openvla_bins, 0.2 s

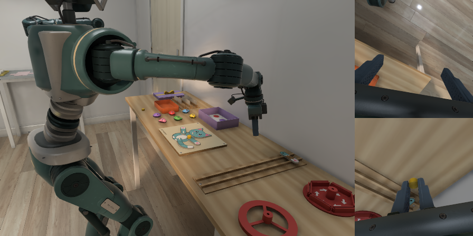R 312 54 921, 17 93 33, 24 -36 90, 16. L -430 -312 1317, -1 93 37, -64 -29 71, 110. Base. Camera 469, 1 -93 -37

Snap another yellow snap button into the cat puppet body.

93 125 135 126 151 138 1 128 128 128 128 128 128 255 128 128 128
